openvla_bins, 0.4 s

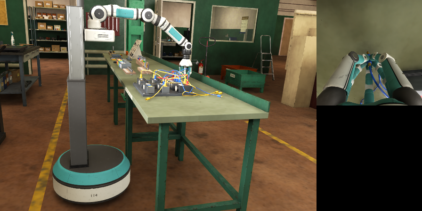R 222 -238 2232, -4 96 27, -72 16 -68, 7, tips 0 -13 145, 12 -3 146, 6 9 149, -7 9 150, -13 -3 147. Base. Camera 1259, 4 -96 -26

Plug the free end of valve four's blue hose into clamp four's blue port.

128 68 109 128 123 126 0 128 126 136 128 128 128 133 134 131 125 135 130 128 128 128 128 128 128
